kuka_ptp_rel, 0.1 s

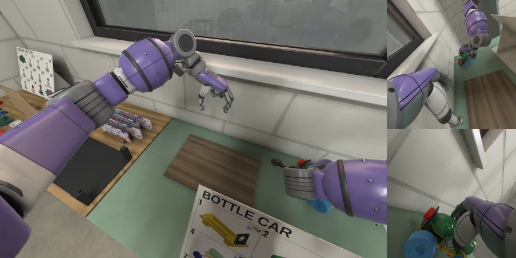R joints 102 48 -128 113 21 -103 136, 465 -345 97, 22 -42 -88, 55 -69 47, 43, tips 15 17 124, 20 75 125, 3 76 125, -13 75 122. L joints 92 28 -60 74 96 -77 -41, 555 52 258, -1 -3 -100, -16 99 -3, 68, tips 15 -5 124, 24 -89 126, 6 -88 125, -10 -40 66. Torso joints 491. Base. Camera 132 19 566, 69 18 -71, 25 -97 0

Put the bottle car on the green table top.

R: PTP_REL {A1 -0.79, A2 -0.31, A3 -0.02, A4 -0.79, A5 -0.34, A6 0.39, A7 0.39}
R: GRIP(27.8)
L: PTP_REL {A1 -0.03, A2 -0.01, A3 -0.03, A4 0.09, A5 -0.04, A6 0.03, A7 0.09}
L: GRIP(68.0)
